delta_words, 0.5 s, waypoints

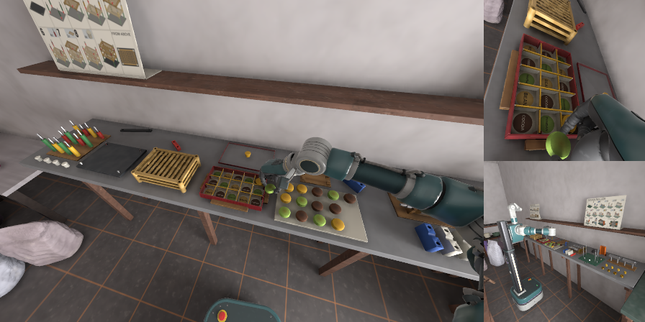R 99 478 336, 5 100 -5, -72 7 69, 18, tips 15 23 124, 16 68 125, 6 45 66, -10 42 58, -21 41 53. Base. Head 9 46. Camera 543, 0 72 70, 100 0 0

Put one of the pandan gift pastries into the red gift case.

R left 39 down 9 away 18 ccw 1 close 15t502505499i500496499m500500500r500500501l501499500 B500500500
